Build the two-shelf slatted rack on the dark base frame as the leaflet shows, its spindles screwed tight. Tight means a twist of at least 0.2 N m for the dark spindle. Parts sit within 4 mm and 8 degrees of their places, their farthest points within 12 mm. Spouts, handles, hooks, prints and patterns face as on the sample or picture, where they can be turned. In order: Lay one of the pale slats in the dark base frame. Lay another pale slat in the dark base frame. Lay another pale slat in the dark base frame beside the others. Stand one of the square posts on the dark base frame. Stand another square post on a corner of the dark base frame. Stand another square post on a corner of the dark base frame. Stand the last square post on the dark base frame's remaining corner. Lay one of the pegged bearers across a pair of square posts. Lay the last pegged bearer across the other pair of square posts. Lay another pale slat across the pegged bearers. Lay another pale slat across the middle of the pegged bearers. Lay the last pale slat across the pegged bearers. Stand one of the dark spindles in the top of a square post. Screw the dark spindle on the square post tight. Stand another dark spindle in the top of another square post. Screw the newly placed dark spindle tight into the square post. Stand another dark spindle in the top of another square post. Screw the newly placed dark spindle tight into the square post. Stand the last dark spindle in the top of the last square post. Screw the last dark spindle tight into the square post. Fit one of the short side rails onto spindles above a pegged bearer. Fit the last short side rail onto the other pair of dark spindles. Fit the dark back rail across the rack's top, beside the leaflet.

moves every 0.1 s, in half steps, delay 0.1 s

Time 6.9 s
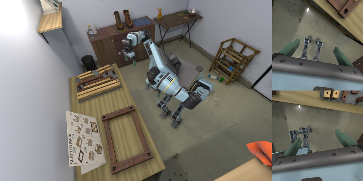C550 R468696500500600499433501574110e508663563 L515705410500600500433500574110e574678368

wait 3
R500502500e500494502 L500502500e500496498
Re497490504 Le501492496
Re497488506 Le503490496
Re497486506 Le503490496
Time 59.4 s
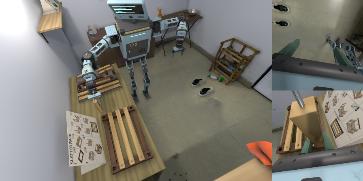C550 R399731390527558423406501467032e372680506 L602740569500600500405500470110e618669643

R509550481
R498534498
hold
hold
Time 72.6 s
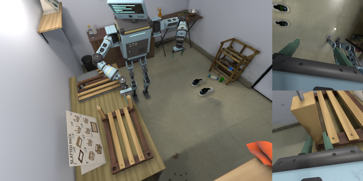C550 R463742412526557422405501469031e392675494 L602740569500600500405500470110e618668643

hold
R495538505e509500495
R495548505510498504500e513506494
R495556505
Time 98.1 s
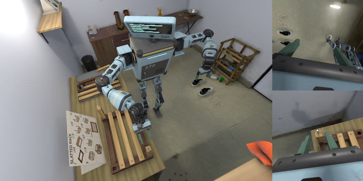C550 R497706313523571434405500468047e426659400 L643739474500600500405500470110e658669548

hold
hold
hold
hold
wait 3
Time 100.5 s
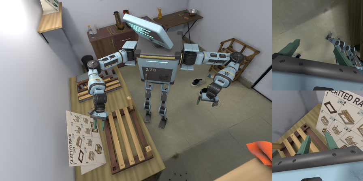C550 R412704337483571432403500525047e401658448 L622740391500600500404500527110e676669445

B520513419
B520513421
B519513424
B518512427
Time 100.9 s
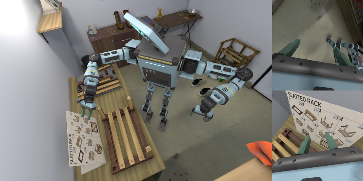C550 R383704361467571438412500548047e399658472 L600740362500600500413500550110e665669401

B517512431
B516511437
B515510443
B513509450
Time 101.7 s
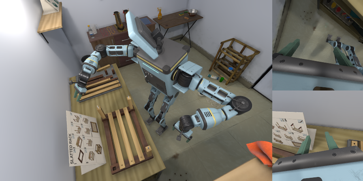C550 R353705407447572454434500576047e408658506 L557740332500600500436500577110e630669344

B503502488
hold
hold
hold
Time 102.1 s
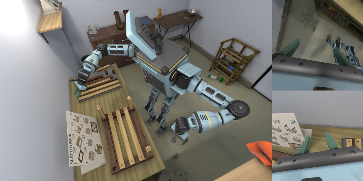C550 R351705411446572456437500578047e409658507 L553740330500600500439500579110e628669342

hold
hold
hold
hold
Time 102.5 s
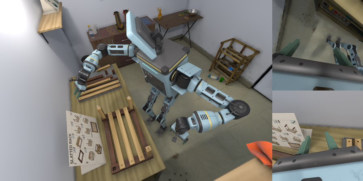C550 R351705411446572456437500578047e409658507 L553740330500600500439500579110e628669342

R502502525493510495497
R506504552484524487497
R507506580475534480500
R509506595468540475500
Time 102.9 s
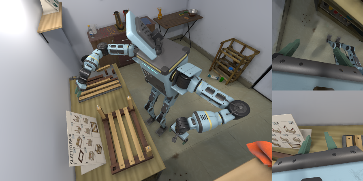C550 R352705417445571456444508582044e409659513 L553740330500600500439500579110e628669342

R509510605466546472500
R509510605466546472500
R510512603466546474500
R510514603466546474500
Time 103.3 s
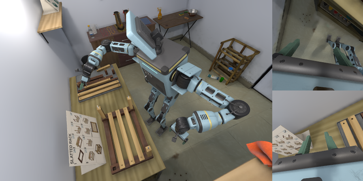C550 R354707441444571457482541590044e417663538 L553740330500600500439500579110e628669342

R509518607468546473500
R509518607466546472497
R509522607466546474500
R509524609466546474500
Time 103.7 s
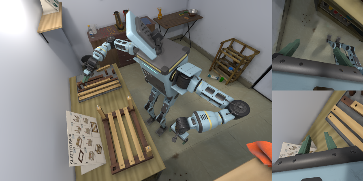C550 R357710464443571458522562576041e429665556 L553740330500600500439500579110e628669342

R509526607466546474500
R509528609466546474500
R511532609466546474500e566502555
R509532609465546476500e565506547
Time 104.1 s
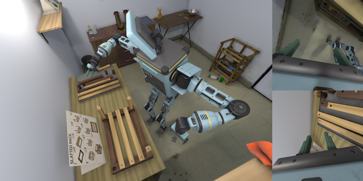C550 R359715485442571460552570549041e439665566 L553740330500600500439500579110e628669342

R509534607465546476500e564506541
R509536607465544476500
R511542609465546476500
R509542609465546476500
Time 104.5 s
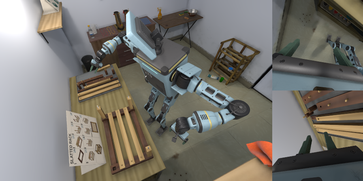C550 R361723509441571461575566508041e453665575 L553740330500600500439500579110e628669342

R509546609465546476500e544508519
R507546606465546476500e542514517
R507548606463546478500e535520512
R509552607463546478500e533530509
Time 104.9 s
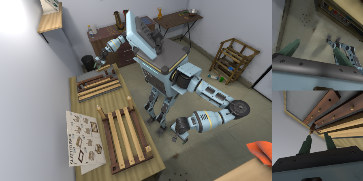C550 R363732533440571463580549464041e464667579 L553739330500600500438500579110e628669342

R509552609465546478500e529536507
R507550605465544478500e522542502
R508552599467542478500
R508546588471538481500
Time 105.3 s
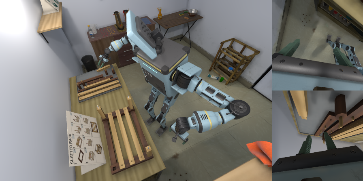C550 R365743557439571464566522428041e470674581 L553740330500600500438500579110e628669342

R504530565478530486500
R503524545485520490500
R500512522493510495500
hold
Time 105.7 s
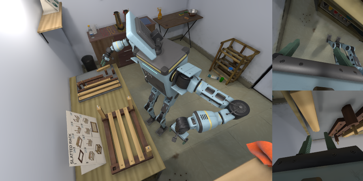C550 R367751572439571466549500413041e470681579 L553740330500600500439500579110e628669342

R500500500
hold
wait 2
R500498500
hold
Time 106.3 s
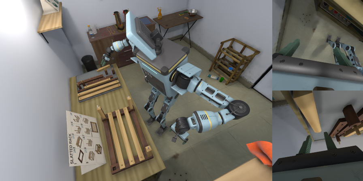C550 R367751573439571466548500412041e470681579 L553740330500600500439500579110e628669342

hold
hold
R498516502502502500497
R498534502
R498544500
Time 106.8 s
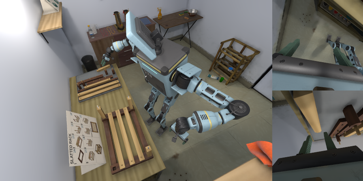C550 R367752573438571467548500412038e470681579 L553740330500600500439500579110e628669342

R498546500
R500536500
R500526500
R500514500
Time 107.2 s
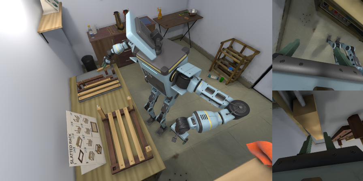C550 R367762573438571467548500412038e467688577 L553740330500600500439500579110e628669342

hold
hold
R500500500500500500462
hold
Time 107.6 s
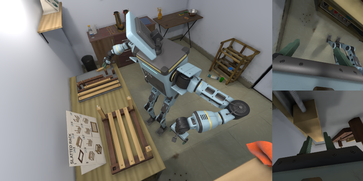C550 R367763573438571467547501412038e467688577 L553740330500600500439500579110e628669342

hold
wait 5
R502500502
hold
hold
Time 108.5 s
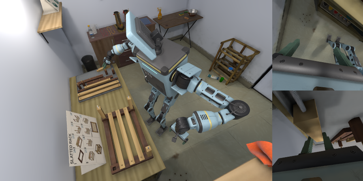C550 R367763573438571467547500412031e467688577 L553740330500600500439500579110e628669342

hold
R500472500
R500442500
R502412500
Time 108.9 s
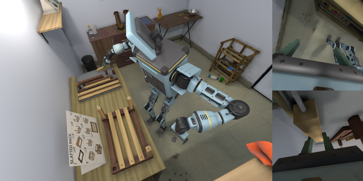C550 R367759573438571467547500412031e468687577 L553740330500600500439500579110e628670342

R502392500
R500390500
R500404500
R500428502e517476507
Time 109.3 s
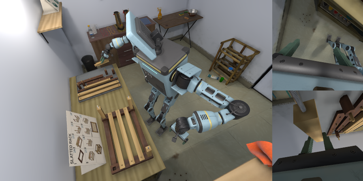C550 R367737573438572467547501412031e472673581 L553740330500600500439500579110e628669342

R500450500
R500474500
hold
hold
